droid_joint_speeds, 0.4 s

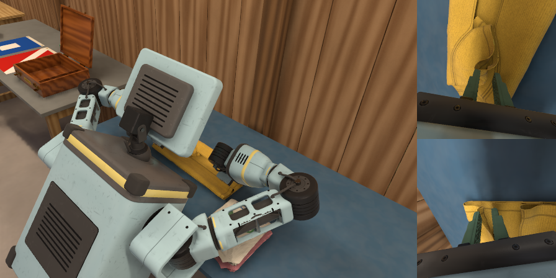R joints 147 34 -104 126 -113 80 6, 526 -113 28, 56 0 -83, -83 1 -56, 20. L joints 145 53 -97 137 74 -84 -6, 476 199 39, 47 -1 -88, -88 1 -47, 24. Torso joints 231. Base. Camera -249 -646 872, 60 55 -58, 69 -73 3

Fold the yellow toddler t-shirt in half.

[0.07, 0.01, 0.02, -0.03, 0.32, -0.03, -0.09, 0.82, 0.03, -0.02, 0.05, 0.02, 0.23, -0.06, 0.01, 0.78, -0.003, 0.000, 0.000, 0.000]
